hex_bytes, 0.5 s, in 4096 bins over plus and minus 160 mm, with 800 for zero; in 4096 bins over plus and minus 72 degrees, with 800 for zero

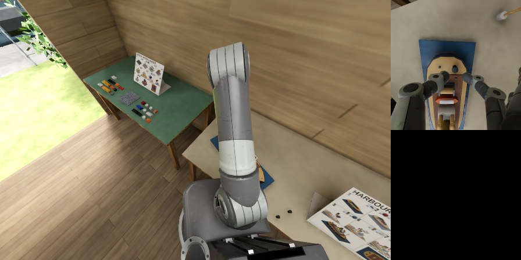R 242 795 548, 6 100 3, 86 -7 51, 25, tips 0 -25 176, 30 123 158, 0 23 179, -30 124 158. Base. Camera 926, 0 82 57, 100 0 0

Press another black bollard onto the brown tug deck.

80080875D800800800D64800800800800800800800800800800800800800800800
